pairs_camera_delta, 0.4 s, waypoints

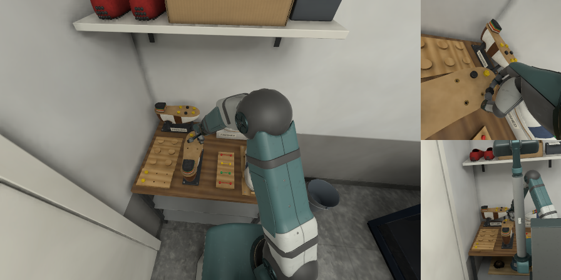R -59 -2 864, 0 64 76, -40 -70 59, 7, tips 18 31 107, 18 61 109, 7 45 63. Base. Head 5 50. Camera 813, 0 -64 -77

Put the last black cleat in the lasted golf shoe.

position x=-2 y=+10 z=+12 rotation rx=+0.0 ry=-0.4 rz=+0.0 grip=-7 thumb thumb_x=+0 thumb_y=+5 thumb_z=-3 index index_x=+2 index_y=-8 index_z=-4 middle middle_x=+0 middle_y=+0 middle_z=+0 | base forward=+0 left=+0 turn_left=-0.1 | head pan=+1.0 tilt=+0.1
